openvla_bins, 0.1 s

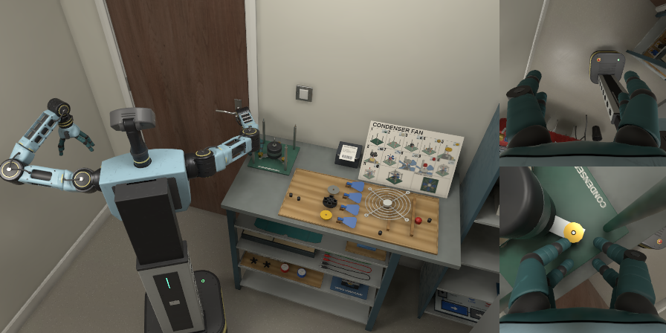R 30 -76 2150, 28 89 37, -82 42 -40, 30, tips 18 -24 131, 19 22 131, -19 23 131, -19 -22 131. L -779 -81 1794, 4 73 68, 98 -15 10, 112, tips 19 66 131, 19 -66 131, -19 -66 131, -19 66 131. Base. Camera 1457, -4 -73 -69

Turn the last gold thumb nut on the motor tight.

131 128 128 128 128 128 66 128 128 128 128 128 128 128 128 128 128 128 128 128 128 128 128 128 128 255 128 128 128 128 128 128 128 128 128 128 128 128 128 128 128
